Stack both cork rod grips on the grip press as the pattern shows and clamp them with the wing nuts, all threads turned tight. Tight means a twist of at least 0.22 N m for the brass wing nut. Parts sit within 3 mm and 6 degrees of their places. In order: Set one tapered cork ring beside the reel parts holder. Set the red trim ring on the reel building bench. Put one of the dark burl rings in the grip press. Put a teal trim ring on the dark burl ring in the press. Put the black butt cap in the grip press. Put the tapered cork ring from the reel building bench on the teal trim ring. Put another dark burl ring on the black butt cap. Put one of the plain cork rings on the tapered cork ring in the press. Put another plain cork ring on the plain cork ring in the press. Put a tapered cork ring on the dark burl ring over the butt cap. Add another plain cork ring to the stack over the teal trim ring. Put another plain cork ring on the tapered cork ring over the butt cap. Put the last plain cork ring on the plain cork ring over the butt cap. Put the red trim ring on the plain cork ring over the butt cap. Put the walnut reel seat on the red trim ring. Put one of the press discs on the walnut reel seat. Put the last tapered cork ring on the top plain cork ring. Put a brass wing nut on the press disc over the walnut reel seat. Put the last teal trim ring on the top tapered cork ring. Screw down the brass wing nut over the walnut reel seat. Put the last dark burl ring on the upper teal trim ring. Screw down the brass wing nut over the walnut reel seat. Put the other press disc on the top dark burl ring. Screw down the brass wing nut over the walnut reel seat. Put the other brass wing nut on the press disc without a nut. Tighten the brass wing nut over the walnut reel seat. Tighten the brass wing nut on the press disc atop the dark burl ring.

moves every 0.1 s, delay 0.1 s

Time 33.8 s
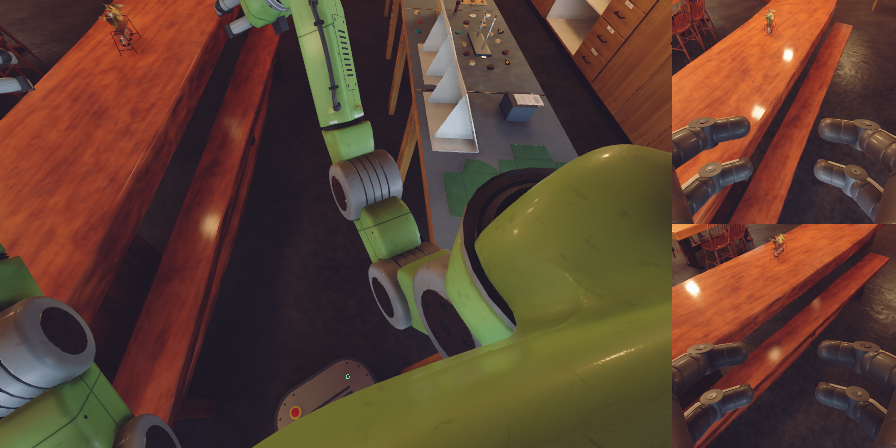C558 R456563413443550566576500565048t518468630i518532631m482532631r482468631e513587320 L363563357470550581594500535048t518532630i518468631m482468631r482532631e422577253

B556498458
B555498458
B554498459
B553498460
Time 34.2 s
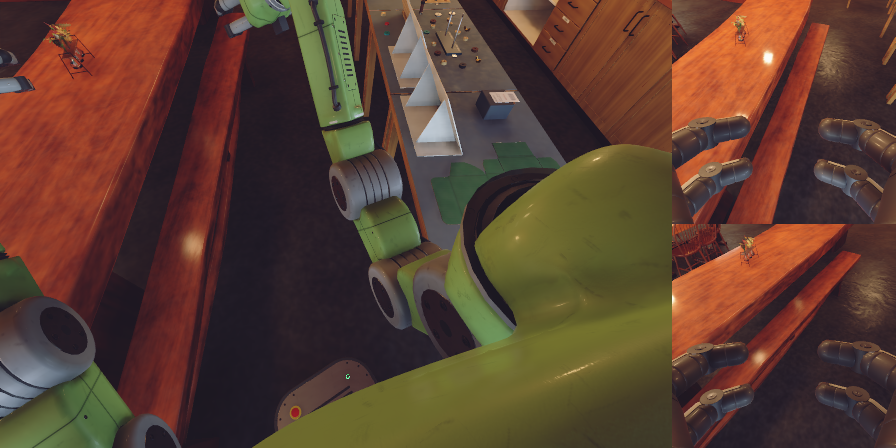C558 R456563413443550565576500565048t518468630i518532631m482532631r482468631e514587320 L363563357470550581594500535048t518532630i518468631m482468631r482532631e422577253

B552498461
B551499461
B550499462
B549499463
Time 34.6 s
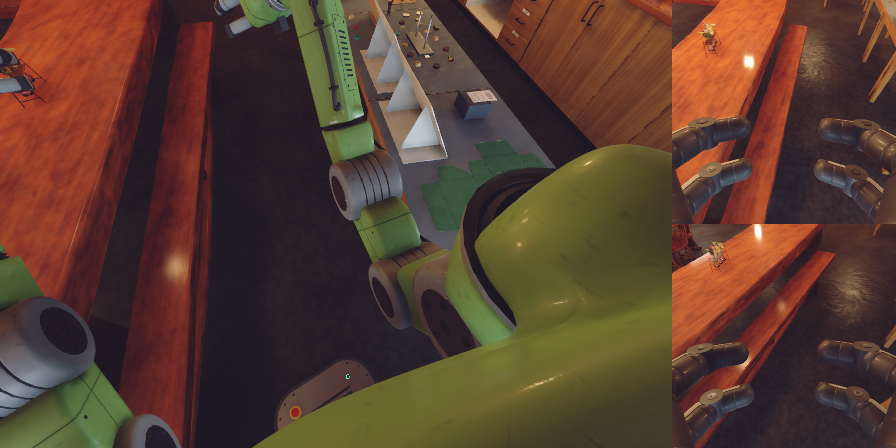C558 R456563413443550565576500565048t518468630i518532631m482532631r482468631e513587320 L363563357470550581594500535048t518532630i518468631m482468631r482532631e422577253

B547498465
B545499466
B544499467
B543499467
